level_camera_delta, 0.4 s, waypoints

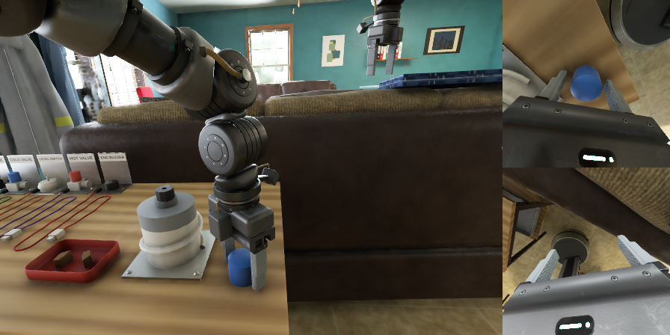R 400 -4 825, 0 100 0, 77 0 64, 110. L -28 292 335, 0 100 0, 62 0 -79, 70. Camera 311, -2 33 94, 100 5 0

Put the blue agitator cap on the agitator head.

R500500500 L500500500500500500460
